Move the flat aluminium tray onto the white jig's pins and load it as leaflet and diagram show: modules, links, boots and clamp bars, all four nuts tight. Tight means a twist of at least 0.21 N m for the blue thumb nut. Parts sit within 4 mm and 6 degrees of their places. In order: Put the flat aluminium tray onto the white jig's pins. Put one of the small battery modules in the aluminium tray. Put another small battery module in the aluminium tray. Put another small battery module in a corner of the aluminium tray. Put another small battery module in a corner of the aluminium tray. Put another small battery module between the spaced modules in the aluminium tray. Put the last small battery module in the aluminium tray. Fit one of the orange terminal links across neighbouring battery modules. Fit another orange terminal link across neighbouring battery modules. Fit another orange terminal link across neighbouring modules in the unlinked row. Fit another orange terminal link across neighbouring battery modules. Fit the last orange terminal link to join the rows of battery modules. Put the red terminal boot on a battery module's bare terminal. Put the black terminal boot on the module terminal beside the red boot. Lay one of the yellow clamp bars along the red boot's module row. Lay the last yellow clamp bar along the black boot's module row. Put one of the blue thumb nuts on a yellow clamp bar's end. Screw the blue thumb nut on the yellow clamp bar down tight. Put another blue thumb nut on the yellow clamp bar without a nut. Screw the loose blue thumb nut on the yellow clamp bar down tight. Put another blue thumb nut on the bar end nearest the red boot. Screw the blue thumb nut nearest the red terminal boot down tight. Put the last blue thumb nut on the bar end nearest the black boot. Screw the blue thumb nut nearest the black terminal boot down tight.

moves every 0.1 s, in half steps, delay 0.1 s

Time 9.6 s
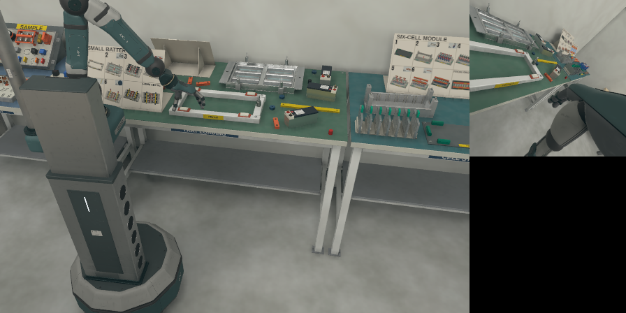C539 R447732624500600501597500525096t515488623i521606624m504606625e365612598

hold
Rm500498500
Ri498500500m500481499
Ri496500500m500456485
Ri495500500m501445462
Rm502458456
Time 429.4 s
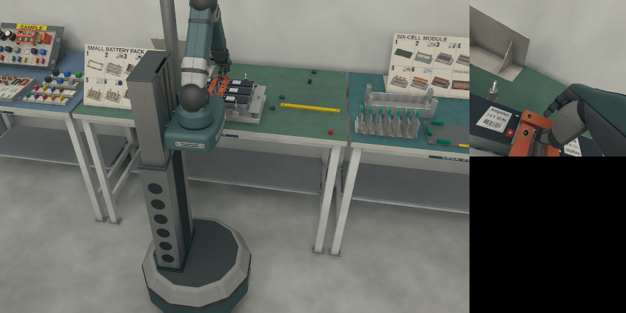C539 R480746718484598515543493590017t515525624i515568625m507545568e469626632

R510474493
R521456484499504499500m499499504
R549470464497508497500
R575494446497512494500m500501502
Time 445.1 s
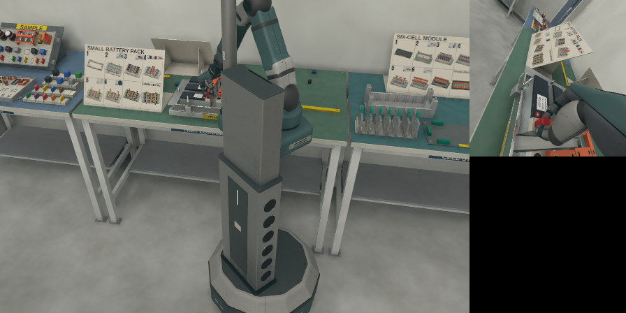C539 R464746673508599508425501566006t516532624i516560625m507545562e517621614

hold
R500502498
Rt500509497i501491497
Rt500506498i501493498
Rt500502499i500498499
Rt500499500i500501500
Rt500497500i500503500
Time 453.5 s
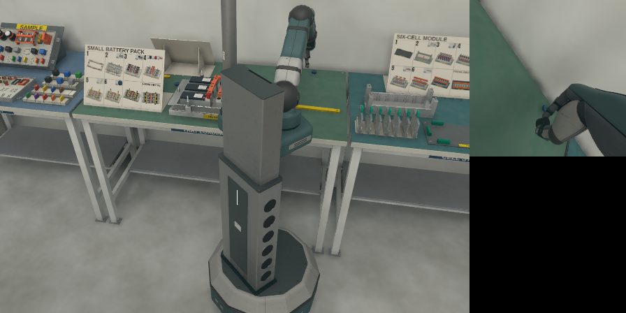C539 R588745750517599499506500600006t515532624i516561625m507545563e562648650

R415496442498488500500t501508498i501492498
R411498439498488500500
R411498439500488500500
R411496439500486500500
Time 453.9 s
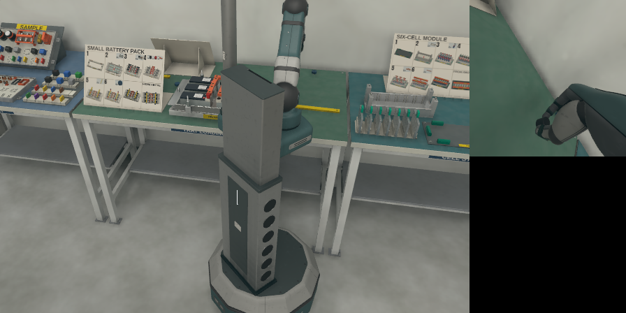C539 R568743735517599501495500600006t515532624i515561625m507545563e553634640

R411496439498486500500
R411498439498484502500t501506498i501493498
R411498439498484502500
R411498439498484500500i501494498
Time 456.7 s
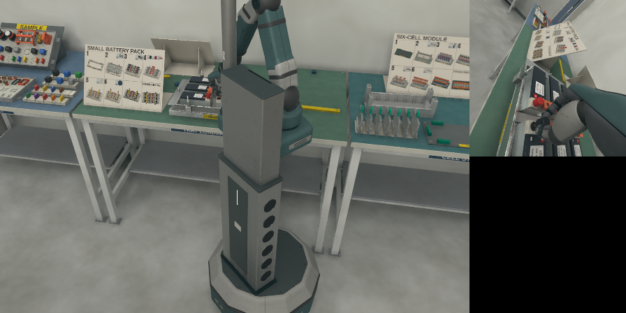C539 R476741671511599512425501566005t516532624i516560625m507545563e525616607

R500512498
R500512500
R502516500
R502522500
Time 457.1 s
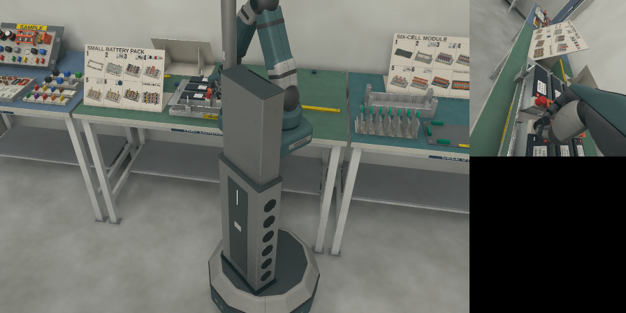C539 R476744671511599512425501566005t515532624i516560625m507545563e523618610

R500514500
hold
hold
hold
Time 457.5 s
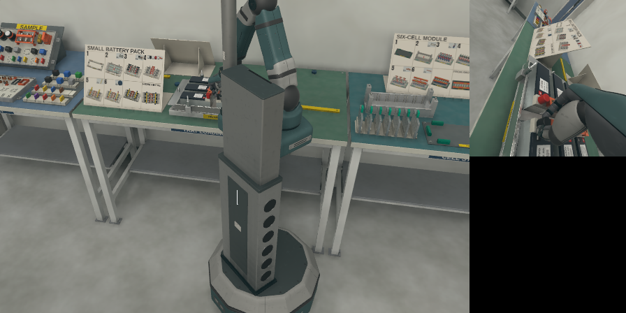C539 R476746671511599512425501566005t515532624i516560625m507545563e522618611

Rt501506499i500495499
Rt500501500i500500501
Rt500498500i500502500
Rt500497500i500503500
Ri500502499
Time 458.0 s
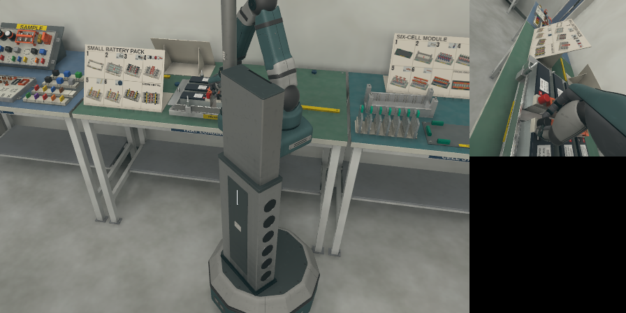C539 R476746671511599512425501566007t514531624i516562626m507545563e522619611

hold
Rt501498500i500502500m500501503
Rm500499506
R500484502i500502500m500499505
R500454506i499502500m500499507
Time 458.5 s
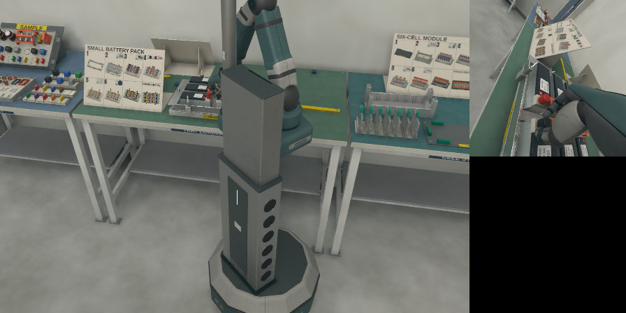C539 R476746671511599512425501566012t515528624i516565625m507544567e523618610

R501448528504500498500
R500466568508498496500m499500505
R499488596508498492500
R497498606510498493500
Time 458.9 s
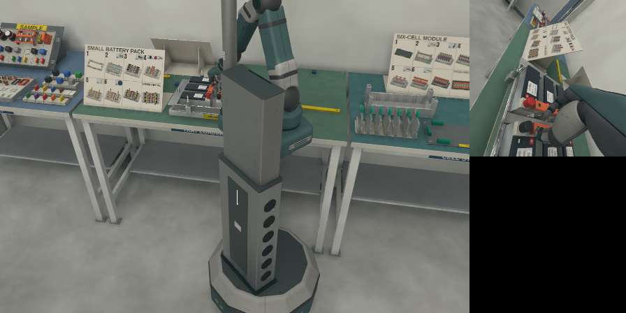C539 R476737681513598516424500565013t515527624i515567625m506544573e524618611

R499500606512496493500m500500501
R501500604512496493500
R500500606512496493500
R500500608512494493500
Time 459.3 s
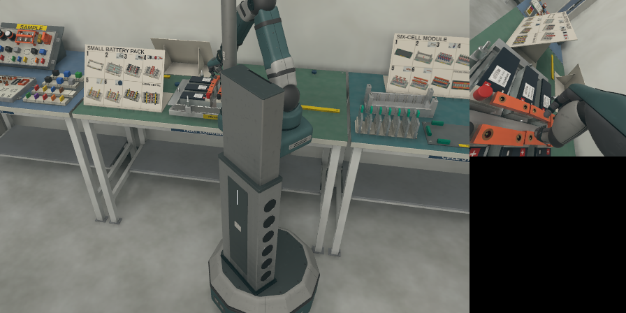C539 R475737701518596523423499563013t515527624i515567625m506544574e521623620

R501500606513494491500
R501500606514494491500
R499502606514492491500
R499502606513492491500
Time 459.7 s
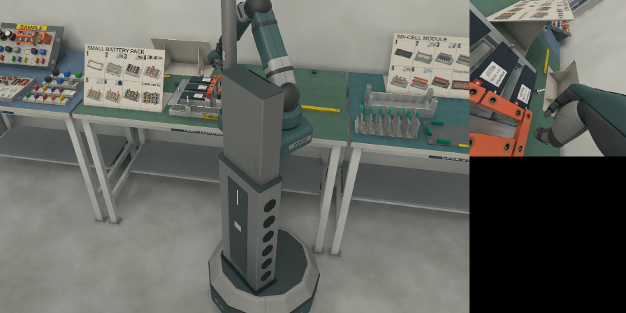C539 R475737728524591533419499559013t515527624i515567625m506544574e518634636

R499502604513492491500
R499504606513492491500
R499522592512494493500
R499552566508496494500
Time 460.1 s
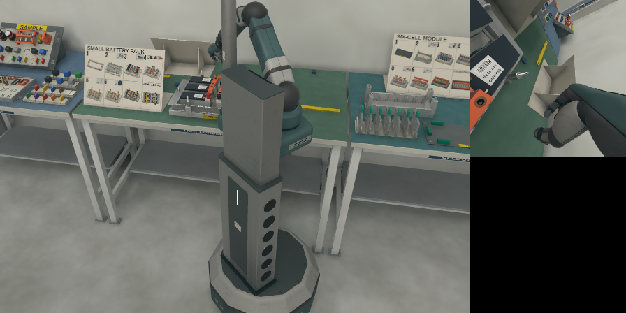C539 R475738751528587541416501554013t515527624i515567625m506544574e516648647

R500568538506496496500
R499564514
R500544502
R498518498
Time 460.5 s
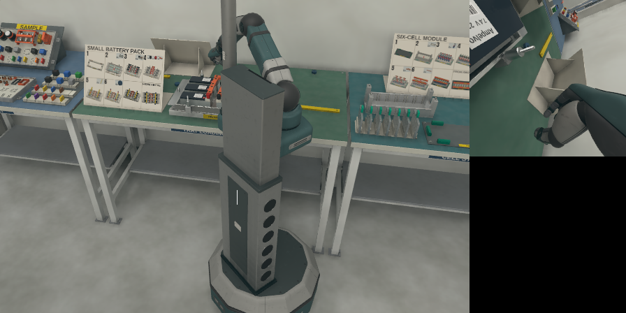C539 R475750758529585544415502553013t515527624i515567625m506544574e514657653

hold
R500500498
hold
hold
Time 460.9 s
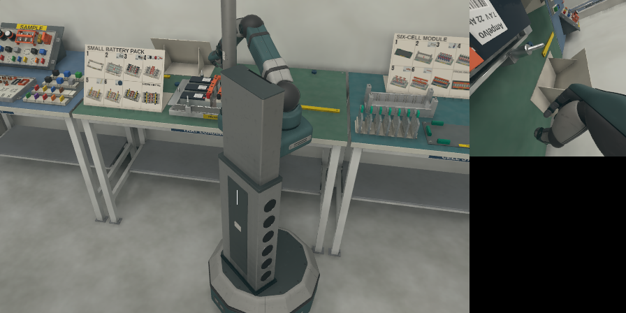C539 R475752758529584545415501553013t515527624i515567625m506544574e514658653

R500500500t500499500
Rt500495501i500505502
Rt499484502i499517502
Rt500474501i499530500
Rt501470499i501531497
Rt501474497i501522496
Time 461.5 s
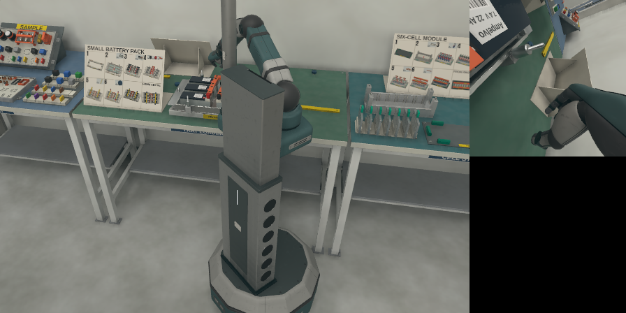C539 R475752758529584545415501553044t515508626i514590627m506544574e514658653

hold
Rt500493498
Ri500501500
hold
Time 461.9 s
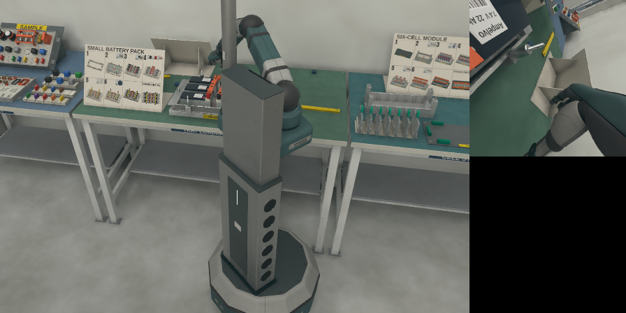C539 R475752758529584545415501553071t515488623i515606623m506544574e514658653

hold
R502500500
B498500497
B494500490
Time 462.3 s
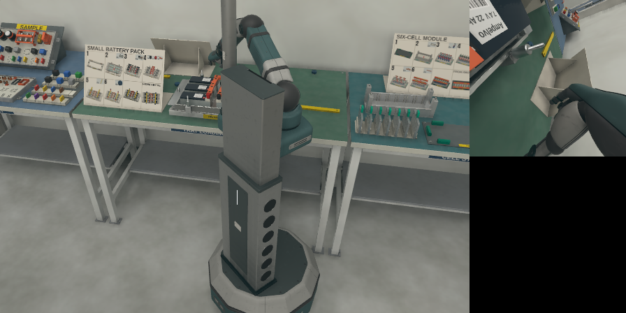C539 R475752758529584545415501553072t516488623i515606624m506544574e514658653

B488500481
B483500472
R502498498 B479501464
B475501456
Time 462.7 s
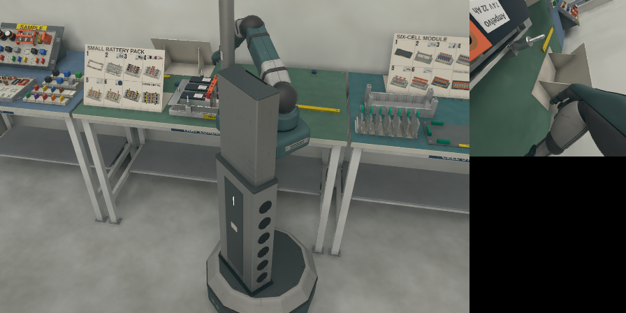C539 R482752758532584543419501558072t516488623i515606624m506544574e515658650

R502500500 B470501450
R500500500500500500500 B466502444
B462502437
B460502433
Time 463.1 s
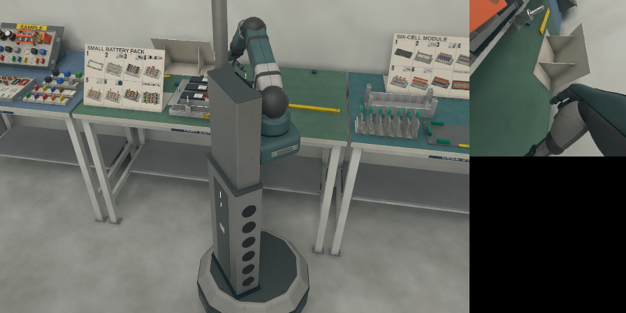C539 R502752756539584537429501571072t516488623i515606624m506544574e516658644

B457503429
B455503424
R502500499 B453504422
B452504420
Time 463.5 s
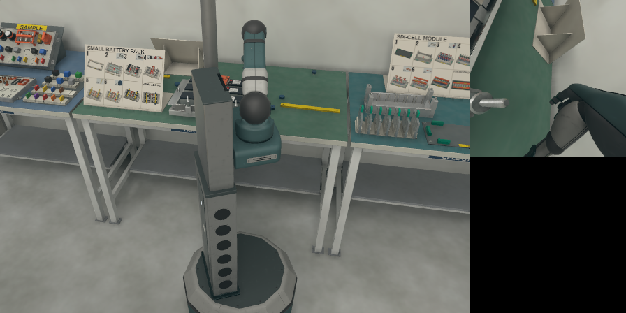C539 R523752750545584529444501583072t516488623i515606624m506544574e516658638

B451504419
B451504420
B452504420
B453504421
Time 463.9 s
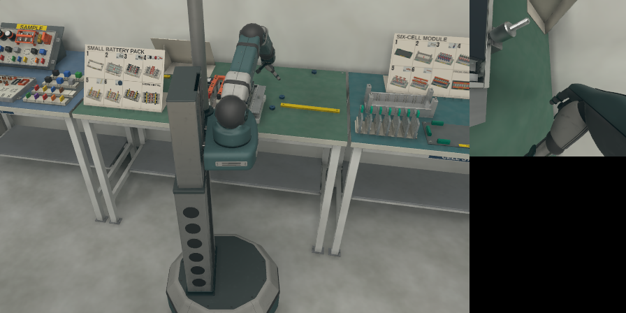C539 R552752733552584515470501595072t516488623i515606624m506544574e513658627

B453504423
B455504427
B458503431
B461503436
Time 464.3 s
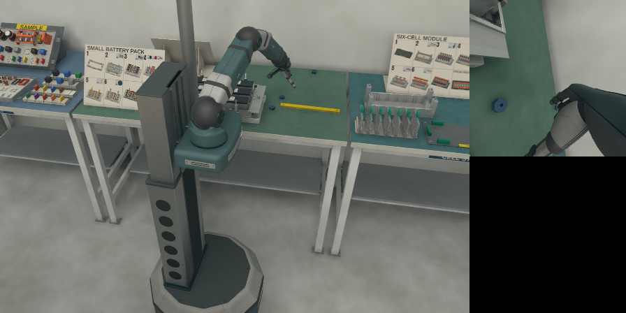C539 R569752716554584504490501600072t516488623i515606624m506544574e510658621

R500500500 B464503440
B467502446
B471502454
B476502460
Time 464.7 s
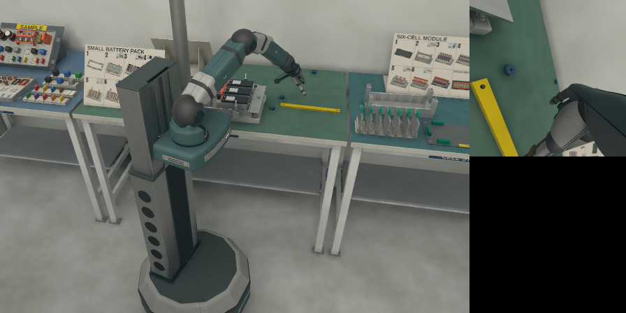C539 R581752698553584494509501600072t516488623i515606624m506544574e505658616

R500500500 B480501467
B485501475
B490501482
R499500502 B495501490
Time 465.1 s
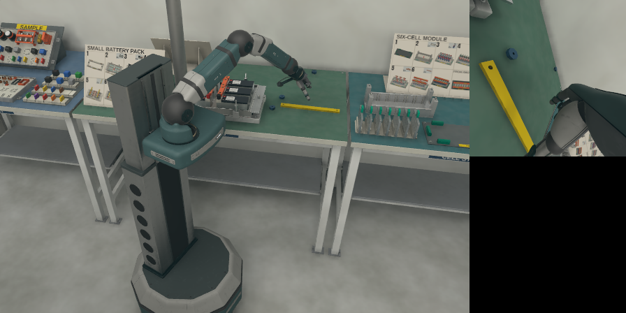C539 R586752688553584489519501598072t516488623i515606624m506544574e502658614

hold
R500500500
hold
hold
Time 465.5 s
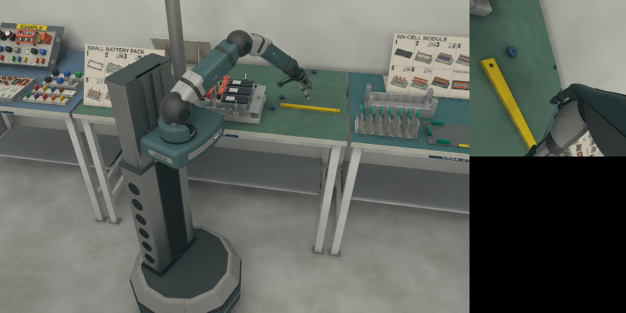C539 R586752687552584488520501598072t516488623i515606624m506544574e501658614

hold
hold
hold
hold
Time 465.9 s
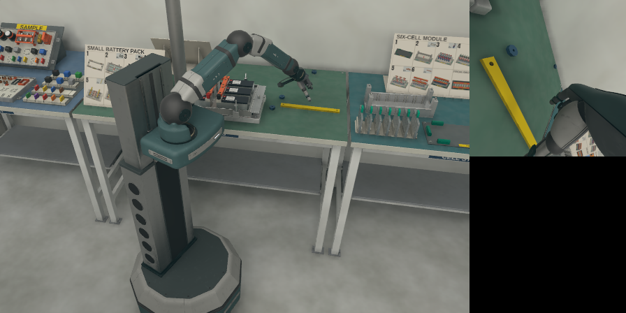C539 R587752686552584488521501598072t516488623i515606624m506544574e501658614

R500518500t500510502i500494502 B500500500
R500536500t500516501i500488502
R499546502t500516497
R497546501t500512493i500488497
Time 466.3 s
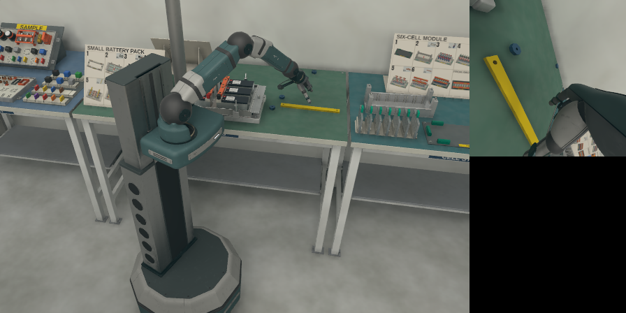C539 R587756686552584488521501598061t516496624i515600625m506544574e502660614

R497538501t500511486i500490492
R498530499t500510486i500488484
R500516500t501512489i501489485
Rt500505495i501490490
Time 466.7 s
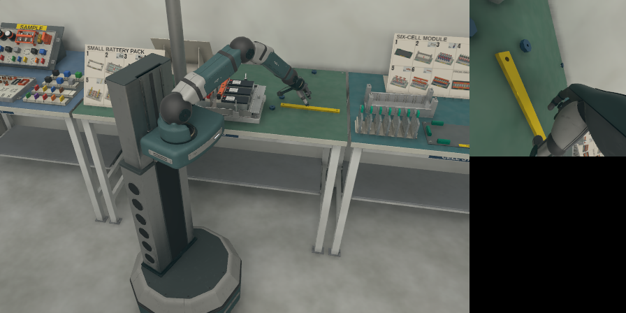C539 R586765686552584488521501598035t516513612i515583618m506544574e504665616

Rt500503498i500497497
Rt500502499i500496499
Ri500498499
Ri500498500
R499502502i500498500m500500499
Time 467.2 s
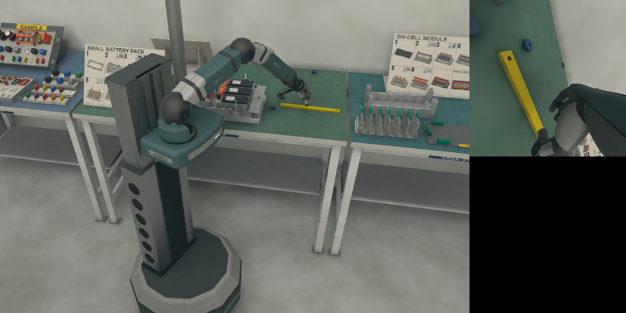C539 R586766686552584488521501598022t516521606i517573607m506544574e504666616

R508516508t500499500i500499500m500499500
R516532513t500502500i500496499m500500498
R520542515t500501500i500501500m500500501
R518546514i500501500
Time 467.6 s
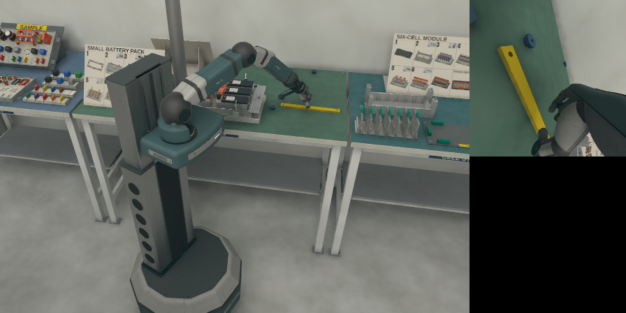C539 R589772689552585488521501598020t516522606i517570607m506543573e506674618

R509540508m500500501
R503532503
R499516502
R497506501
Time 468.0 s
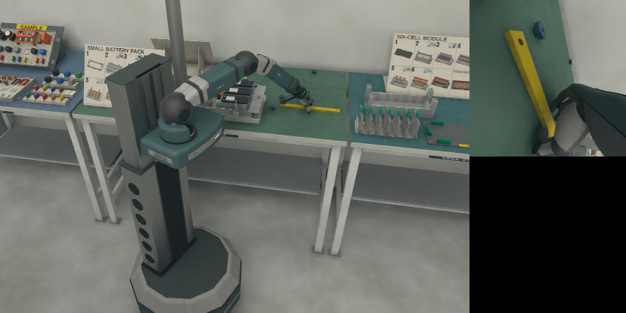C539 R591778690552584488521501598020t516522606i517572607m506544574e507680619

Ri500501501
R496506498499500502500t501506500i500495501
Ri500499501
Rt500503499i500497499m500500498
Rt500504499i501494498m500500497
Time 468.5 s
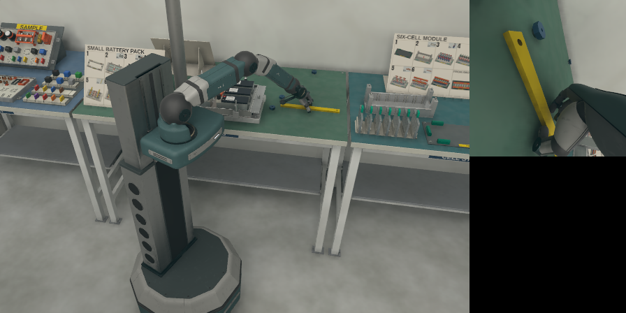C539 R591778690552585488521501598016t517526606i517570608m506543574e507681619

Rt500504498i501493498m500500497
Rm500500497
R499504497t501504499i501495499m500500497
Rt501504499m500500497
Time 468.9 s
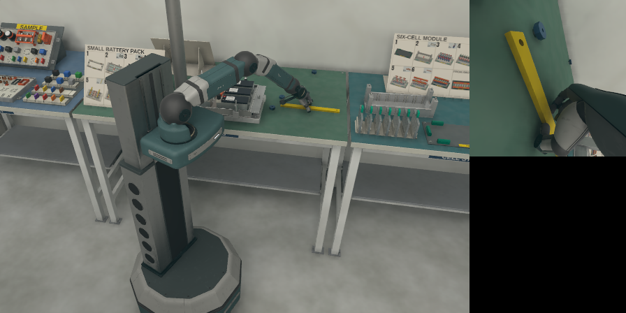C539 R591778690552585488521501598010t517529605i518565606m506544569e507681619

Ri501495499m500500497
Rt501505499m500500497
Ri501494499m500500497
Rt501506499m500500497
Rm500500497
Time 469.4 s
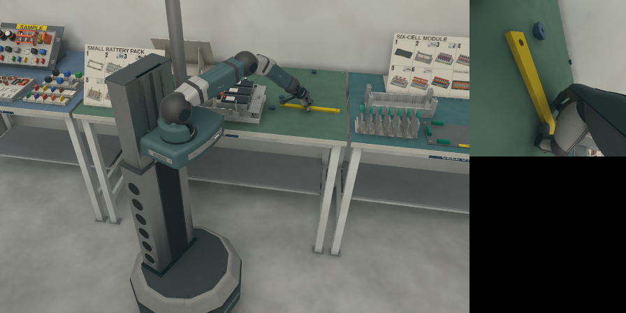C539 R591778690552585488521501598009t517530606i518565606m506544565e507681619

R499500497i501494498m500501498
R499476497
R499444497
R499410497
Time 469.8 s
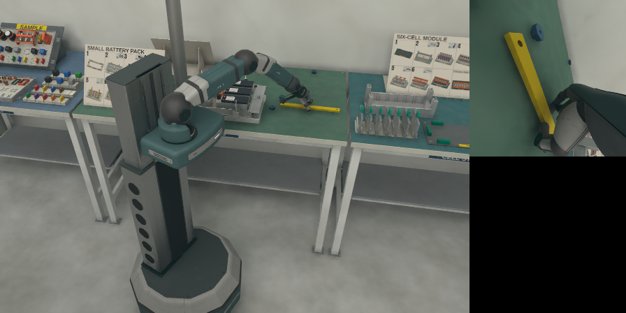C539 R591772690552585488521501598010t518530606i518565607m506545563e506676618

R491398496t500506497i501493498
R471404488500498500500
R447420477500496500500t500507497
R423444465500496500500
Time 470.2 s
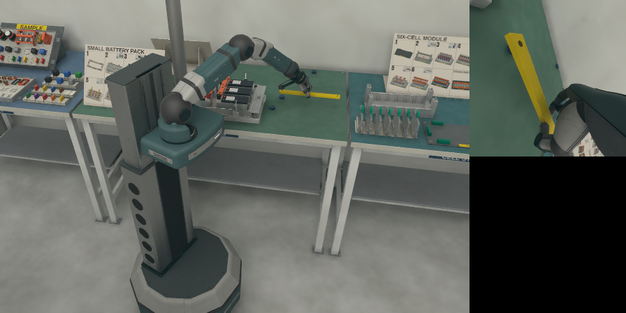C539 R586755688552584489520501598010t518530606i518564607m506545563e503663616

R411468458499494502500
R405478458497494501500
R403480457499494502500
R403480457499494502500
